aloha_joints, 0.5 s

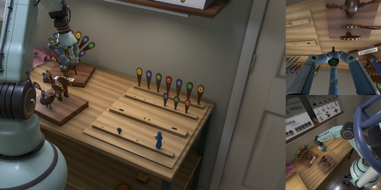R joints -26 31 94 -15 56 -18, 483 183 237, 2 -19 -98, 61 78 -14, 0, tips 0 -7 145, 6 1 145, -8 6 147. Torso joints 314. Base. Camera -496 -694 919, 74 38 -56, 47 -88 3
[-0.448, 0.532, 1.633, -0.259, 0.979, -0.321, 0.00, 0.000, -0.007, 0.145, 0.006, 0.001, 0.145, -0.008, 0.006, 0.147, 0.314, 0.000, 0.000, 0.000]

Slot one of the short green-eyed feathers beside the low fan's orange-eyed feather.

[-0.633, 0.543, 1.698, -0.272, 0.956, -0.105, 0.17, 0.000, 0.013, 0.132, -0.020, -0.012, 0.123, 0.020, -0.012, 0.123, 0.314, 0.000, 0.000, 0.000]
